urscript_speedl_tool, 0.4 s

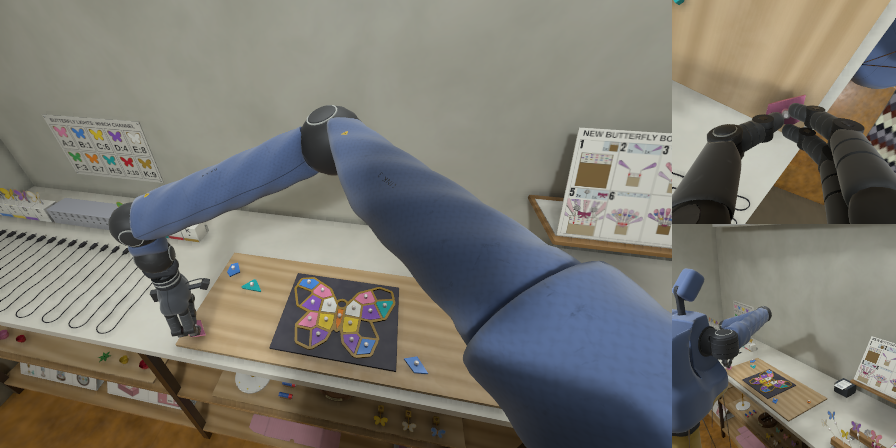R -398 738 484, 0 100 1, 25 1 -97, 1, tips 0 -11 176, 15 15 178, -15 8 177. Head -17 38. Camera 794, 0 62 78, 100 0 0

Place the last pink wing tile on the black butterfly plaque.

speedl(in_tool([0.142, 0.035, -0.049, -0.01, -0.01, 0.08]), a=5)
rq_move(255)
set_thumb([0.000, 0.000, 0.000])
set_index([0.000, 0.000, 0.000])
set_middle([0.000, 0.000, 0.000])
set_head([0.00, 0.00])
